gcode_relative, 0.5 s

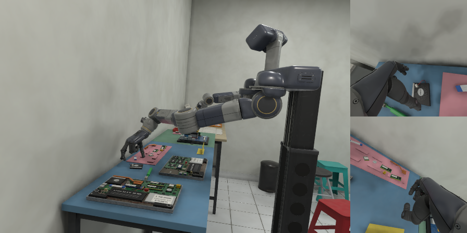R 432 -428 152, 0 0 -100, 98 -19 0, 14, tips 17 27 106, 18 67 108, 6 44 74, -10 40 66, -22 39 59. L 651 26 59, 0 -1 -100, -74 -67 1, 93, tips 15 10 124, 22 -103 125, 5 -94 126, -10 -40 66, -21 -39 59. Base. Camera 260 1132 404, 17 -98 -11, -98 -18 7

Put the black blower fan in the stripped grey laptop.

T1 G91 G1 X0.0 Y0.0 Z0.0 A0.0 B0.0 C0.0 S14.2
T2 G91 G1 X-0.8 Y-0.5 Z-0.8 A0.1 B0.1 C-6.0 S79.7
T2 M100 (thumb) -0.2 -16.1 0.5
T2 M100 (index) 0.6 13.5 1.4
T2 M100 (middle) -0.4 7.7 -0.2
